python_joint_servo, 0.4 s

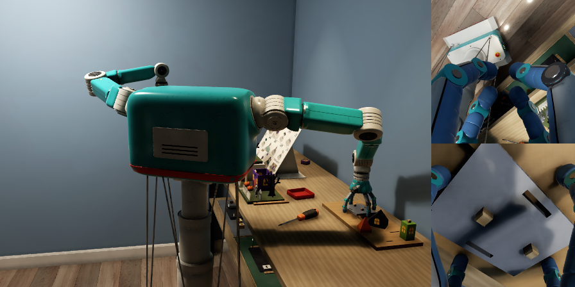R joints 32 83 -69 82 90 -54 -22, 342 -596 27, -4 -3 -100, 88 47 -5, 119, tips 0 -64 123, 65 0 124, 0 69 122, -64 0 123. L joints 76 77 -54 119 104 -100 -97, 381 304 358, -1 1 -100, 92 38 0, 20, tips 0 17 123, 17 0 123, 0 -17 123, -17 0 123. Torso joints 554. Base. Camera -1259 -485 658, 93 30 -23, 31 -95 0
right.servo_j([0.559, 1.453, -1.197, 1.430, 1.574, -0.940, -0.387])
right.gripper.move(0.119)
right.move_thumb(0.000, -0.064, 0.123)
right.move_index(0.065, 0.000, 0.124)
right.move_middle(0.000, 0.069, 0.122)
right.move_ring(-0.064, 0.000, 0.123)
left.servo_j([1.324, 1.348, -0.938, 2.069, 1.823, -1.747, -1.699])
left.gripper.move(0.020)
left.move_thumb(0.000, 0.017, 0.123)
left.move_index(0.017, 0.000, 0.123)
left.move_middle(0.000, -0.017, 0.123)
left.move_ring(-0.017, 0.000, 0.123)
torso.move(0.554)
base.move(0.000, 0.000, 0.000)

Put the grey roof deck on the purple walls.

right.servo_j([0.561, 1.450, -1.200, 1.426, 1.571, -0.948, -0.384])
right.gripper.move(0.100)
right.move_thumb(0.000, -0.061, 0.123)
right.move_index(0.057, 0.000, 0.124)
right.move_middle(0.000, 0.061, 0.123)
right.move_ring(-0.055, 0.000, 0.123)
left.servo_j([1.325, 1.347, -0.938, 2.069, 1.823, -1.747, -1.698])
left.gripper.move(0.021)
left.move_index(0.016, 0.000, 0.123)
left.move_middle(0.000, -0.017, 0.122)
left.move_ring(-0.018, 0.000, 0.123)
